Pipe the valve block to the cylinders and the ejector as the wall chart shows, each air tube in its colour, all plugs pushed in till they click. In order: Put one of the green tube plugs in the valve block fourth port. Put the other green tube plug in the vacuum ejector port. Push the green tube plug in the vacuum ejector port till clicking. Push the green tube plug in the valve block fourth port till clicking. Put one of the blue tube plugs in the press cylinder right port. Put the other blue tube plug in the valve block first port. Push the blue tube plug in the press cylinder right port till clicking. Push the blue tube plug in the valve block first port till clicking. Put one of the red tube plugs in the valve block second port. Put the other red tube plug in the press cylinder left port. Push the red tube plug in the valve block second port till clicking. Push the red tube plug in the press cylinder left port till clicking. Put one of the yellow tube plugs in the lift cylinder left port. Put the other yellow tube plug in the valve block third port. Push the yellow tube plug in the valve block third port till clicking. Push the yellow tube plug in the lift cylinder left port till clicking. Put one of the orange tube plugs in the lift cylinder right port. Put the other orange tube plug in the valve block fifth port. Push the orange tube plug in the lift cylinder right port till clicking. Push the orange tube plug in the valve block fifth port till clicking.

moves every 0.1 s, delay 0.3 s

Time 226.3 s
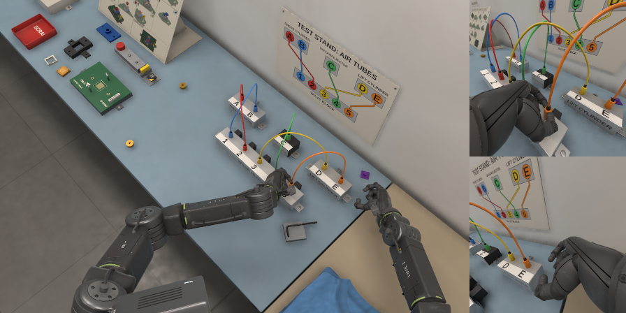C559 R588789388439564546560500580016t514519590i514559591m505537562r492534555l482533550e595738278 L540794398567573511522494403003t515472590i516451591m505462554r491465548l481465544e442764352

L499503498
L500503498
L500503499
L499504499
L499504500
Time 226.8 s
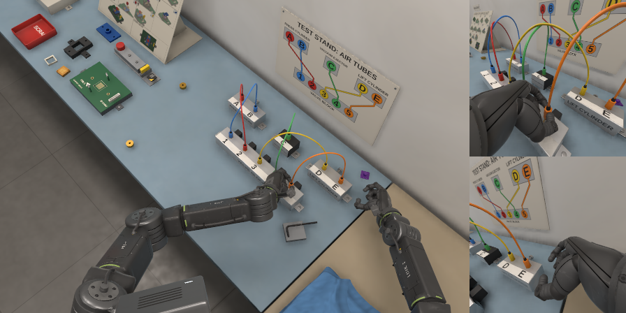C559 R588789388439564546560500580016t514519590i514559591m505537562r492534555l482533550e595738278 L540794399568572514522498403003t515472590i516451591m505462554r491465548l481465544e442765351

L499504499
hold
Lt499496499
L499501500t499495498i500505498
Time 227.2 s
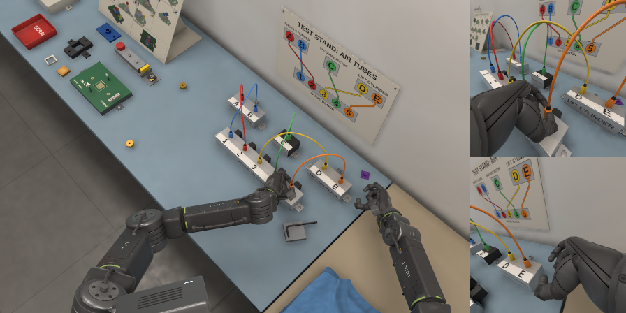C559 R588789388439564546560500580016t514519590i514559591m505537562r492534555l482533550e595738278 L541796398568572515522499403003t515472590i516451591m505462554r491465548l481465544e442766351

Li501505498m500500499r500499499l501500499
Lt500494497i501506497
Lt500493497i502507497
Lt500492496i501508496m500500499r500500499
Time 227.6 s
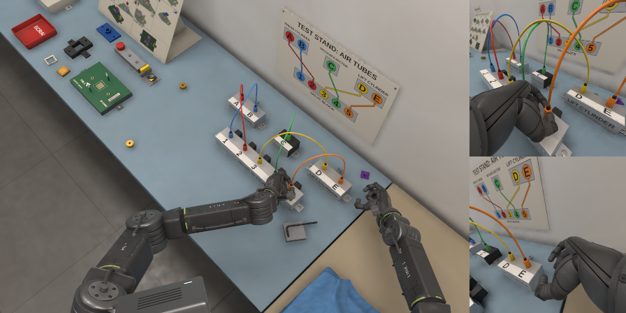C559 R588789388439564546560500580016t514519590i514559591m505537562r492534555l482533550e595738278 L541796398568572515522499403003t515472590i515451591m505462554r491465548l481465544e442766351

L499501499
Ll500499500
hold
hold
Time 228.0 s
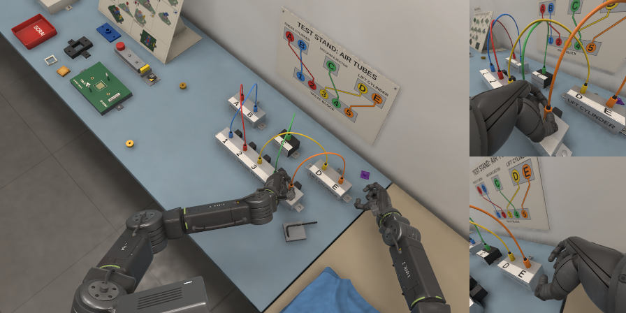C559 R588789388439564546560500580016t514519590i514559591m505537562r492534555l482533550e595738278 L541796398568572515522499403003t515472590i516451591m505462553r492464548l482465543e442766351

L499503499
L499505499t501486493i503513493m500500501l500501500
L499506499t502480487i504519487
L499505499t502479487i504520486
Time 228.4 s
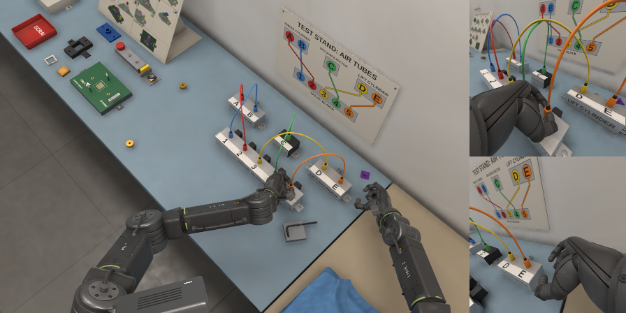C559 R588789388439564546560500580016t514519590i514559591m505537562r492534555l482533550e595738278 L540796398568572515522499403003t515472590i515451591m505462553r492464547l482465543e442766351

L499505498t502478486i505520485m500500499
L500504497l500499500
L501505498i504521485
hold
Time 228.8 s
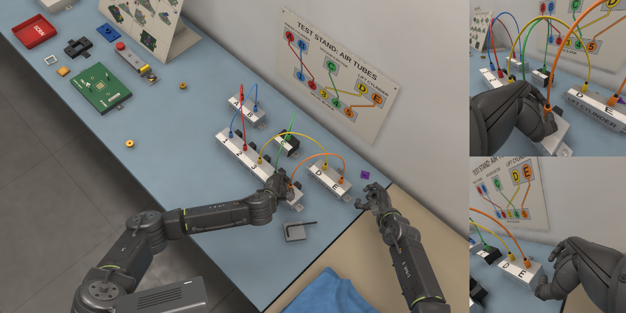C559 R588789388439564546560500580016t514519590i514559591m505537562r492534555l482533550e595738278 L540797398568572515522499403002t515471590i516451591m505462554r492464547l482465543e442766350

hold
L500503499
hold
hold
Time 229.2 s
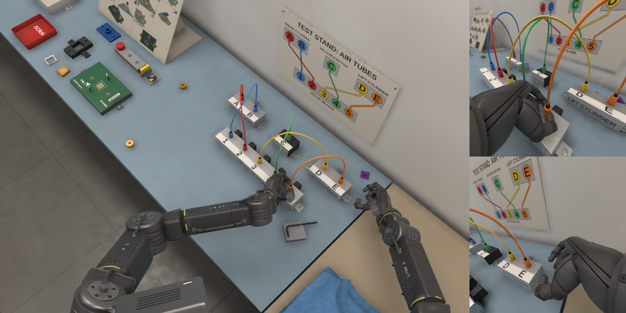C559 R588789388439564546560500580016t514519590i514559591m505537562r492534555l482533550e595739278 L540798398568572515522499403002t514471590i516451592m505462553r492464547l481465543e442767350

L499501499t501488494i502512493
L499499499t500499500i500501500
L499493499500500501500t500501500i500499500
L499488499t500502500i500498500
L499484499501500501500t500503500i500498500
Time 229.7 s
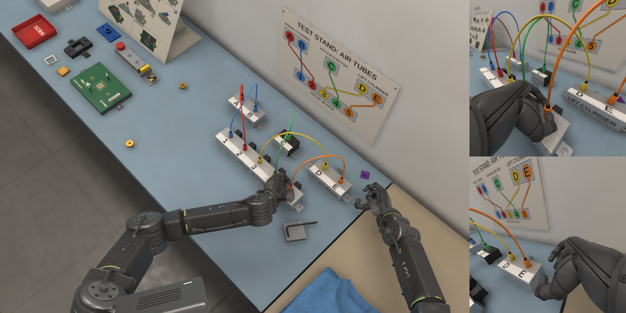C559 R588789388439564546560500580016t514519590i514559591m505537562r492534555l482533550e595739278 L540798398568572515522499403002t514471590i516451592m505462553r492464547l481465543e442767350

L498484499501500501500t500503500i500497500
Lt500503500i500497500e501493505
L499494500500500501500m500501504r500502502l501502502
Li499498500m500500505r500503503l500501502
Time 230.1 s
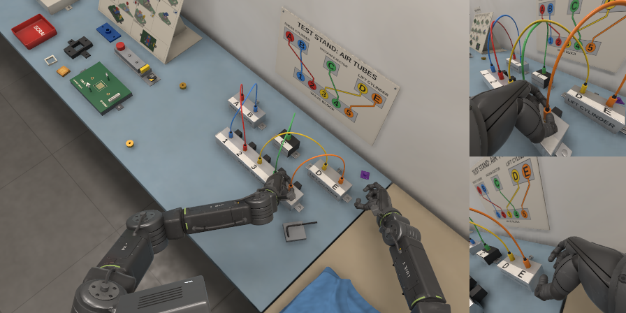C559 R588789388439564546560500580016t514519590i514559591m505537562r492534555l482533550e595738278 L540795398567572515522500403005t514473590i515449592m505462553r492464547l481465543e442766351

Lm500500505r500500504l500501503
Lm500500505r500500503l500501502
Lm500500504r500500502l501502503
Lm500501504r500500502l501501503
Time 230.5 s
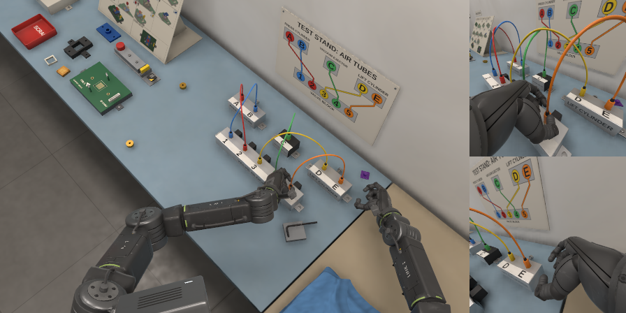C559 R588789388439564546560500580016t514519590i514559591m505537562r492534555l482533550e595738278 L540793398566573516523500403009t514476590i515446592m505463556r492466549l482466544e442764352

L498499499r500500502l501501502
Lt501496501i501505500r500500503l500500502
Ll500500502
L498499499t500496500i500505500
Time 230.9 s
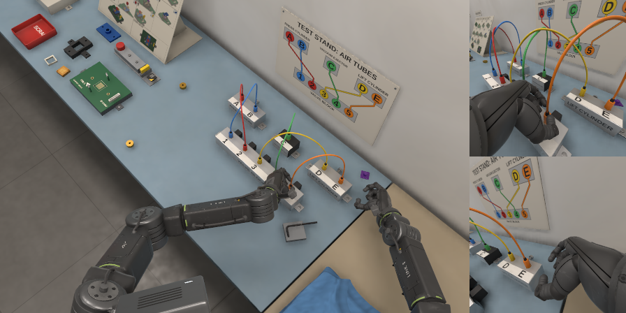C559 R588789388439564546560500580016t514519590i514559591m505537562r492534555l482533550e595738278 L540793398566573515522500403009t514476590i514445592m505463562r492466552l482467548e442764352

Li500504500r500500501
hold
Lt500499500
Lt500497500
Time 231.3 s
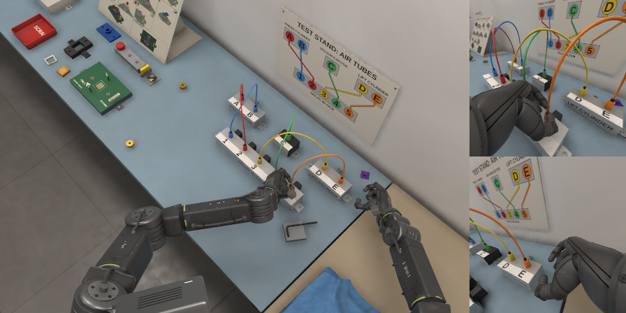C559 R588789388439564546560500580016t514519590i514559591m505537562r492534555l482533550e595738278 L540793398566573515522500403003t515472591i515450592m505464562r492466555l482468550e442764352

Lt501499499i501503498m500500499r500500499l500500499
Lt500499500i500501500m500499500r500501500l501500500
Lt500499499i500502499
L499501499i500502499m500500498r500500499l500499499
L500502499t500498499m500500497r500500498l500500498
L500505500r500500497
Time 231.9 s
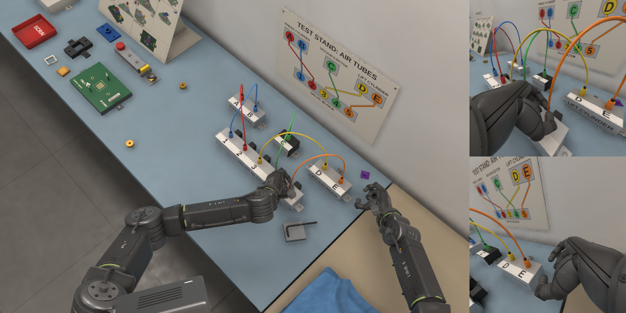C559 R588789388439564546560500580016t514519590i514559591m505537562r492534555l482533550e595738278 L540793398566573515522500403000t515470590i516453591m505464562r492466555l482468550e442764352

L500508500m500500498l500500498
L500510501m500500498r500499498
L499511501
L499513501l500499499
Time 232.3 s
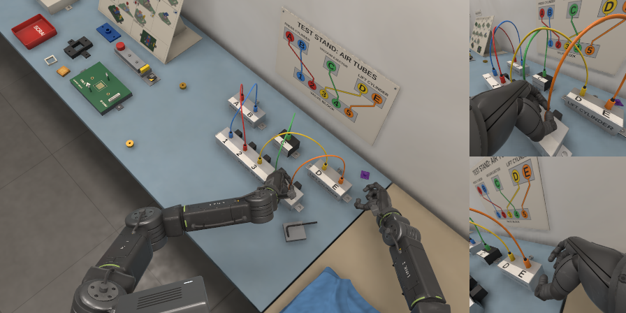C559 R588789388439564546560500580016t514519590i514559591m505537562r492534555l482533550e595738278 L540793398566573515522500403000t515470590i516453591m506463559r492467553l482467548e442764352

L499514501
L499514500
hold
hold
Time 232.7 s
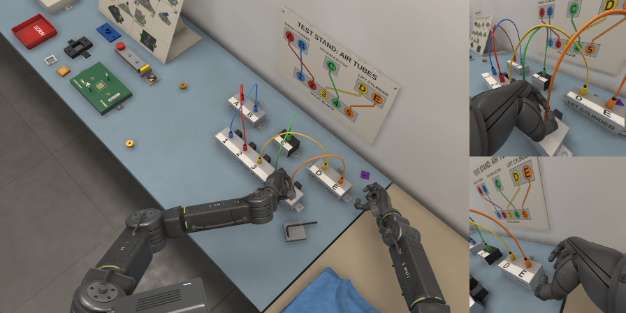C559 R587789388439564547560500580016t514519590i514559591m505537562r492534555l482533550e595738278 L540794398567573516522501403000t517470589i516453590m506463557r492466551l482467547e442765351

hold
L500513500
L501515501
L501516501
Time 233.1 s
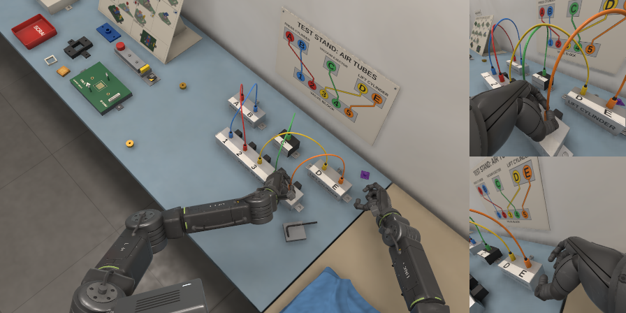C559 R587789388439564547560500580016t514519590i514559591m505537562r492534555l482533550e594739278 L540795399567573516522501403000t517470589i516453589m506463557r492466551l482466546e442765351

L500513500
hold
hold
L499513500
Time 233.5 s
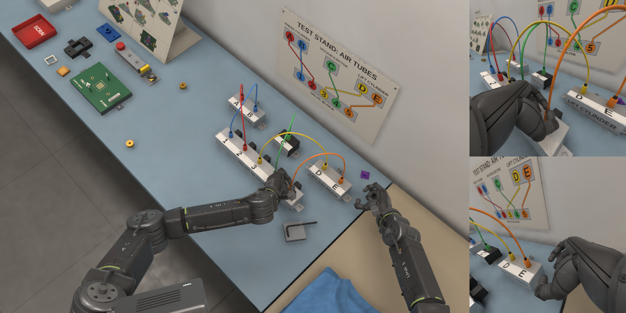C559 R588789388439564547560500580016t514519590i514559591m505537562r492534555l482533550e594739278 L541796399567573516522501403000t518470589i516454589m506463557r492466551l482466546e443765351

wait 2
L499510499
L499506499
L499502499
L499498499
L499496499
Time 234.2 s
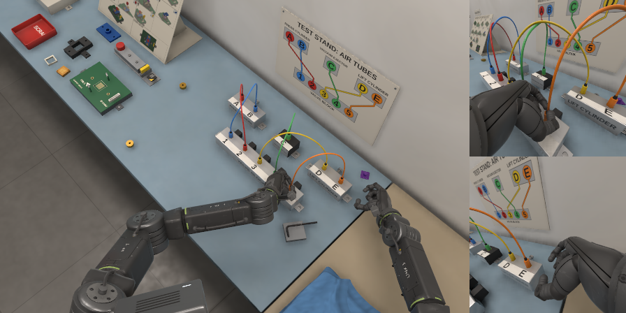C559 R588789388439564547560500580016t514519590i514559591m505537562r492534555l482533550e594739278 L541796399567573516522501403000t518470589i516454588m506463557r492466551l482466546e443765351

L498494499
L492489498t498500500i499498501m500500501l501500501
L484483496t499505501i499493501m500501503r500500502l501501502e485495506
L478479494t499509501i498489501r500501503e479494508
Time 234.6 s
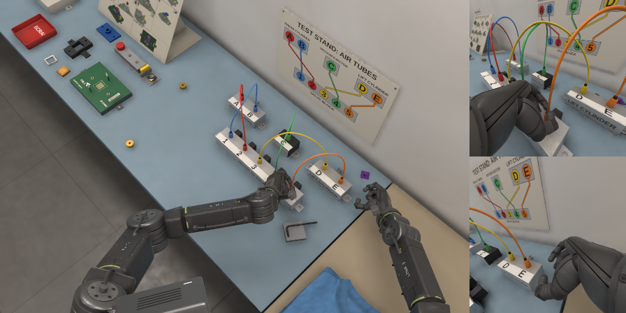C559 R588789388439564546560500580016t514519590i514559591m505537562r492534555l482533550e595739278 L541795399566573515522500403000t516470590i516454590m506463557r492466551l482466546e443765351

L477477493i499490500m500501503l500501502
L476477493t500505500m500499503r500500502
L478478494i500498500l500500501
L484484495l500500501
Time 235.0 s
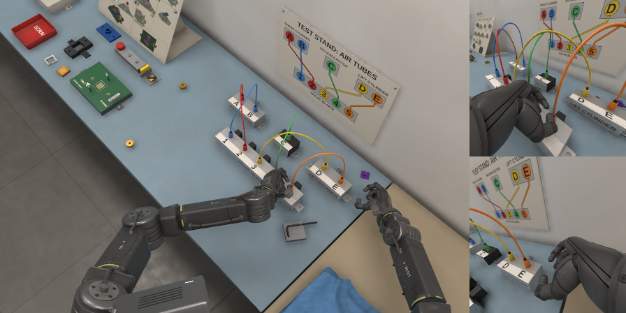C559 R588789388439564546560500580016t514519590i514559591m505537562r492534555l482533550e595738278 L537791398566573516523500403006t514474591i515448592m506464560r492466553l483467548e439764352

hold
hold
hold
hold
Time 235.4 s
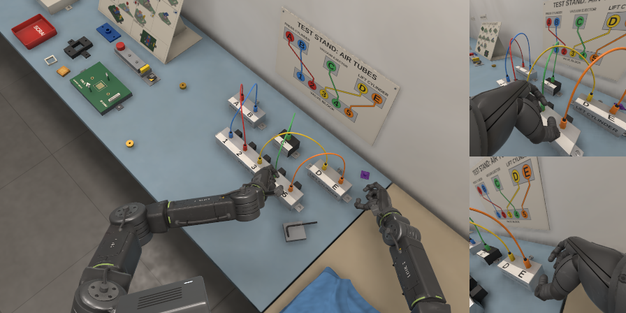C559 R588789388439564546560500580016t514519590i514559591m505537562r492534555l482533550e595738278 L530784396566573516523500403014t514479591i514442592m506463563r492466555l482467550e432763354

R500495498t499497500i499503500 L488495497t500503500i500498500
R502490496t497492500i498509500 L477491495t499508500i499492500
R504485495t499488503i499512503 L464487492t498513502i498487502
R505482494t499491503 L456484490t498512502e458490499
R505481494 L451482489t499507502i499493502e453487498
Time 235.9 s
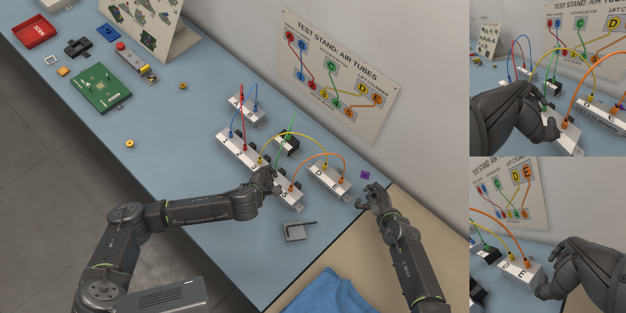C559 R588789388439564546560500580017t514518590i514560591m505537562r492534555l482533550e595738278 L529783396566573515523500403014t514479591i514442592m506463563r492466555l482467550e431762354

R505482494t500498501 L451482488e452484497
R505484494 L456483489
R505486495 L463486491
R502490496 L475491494
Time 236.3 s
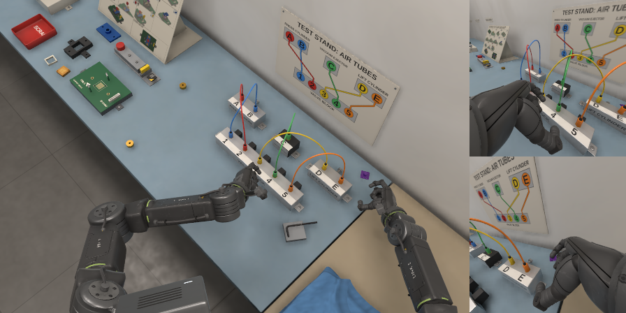C559 R590784387439564546560500580034t512507593i513571594m505537562r492534555l482533550e597735276 L516778393566573516523500403034t512493593i512429594m506463563r492466555l482467550e418760354

hold
hold
hold
hold
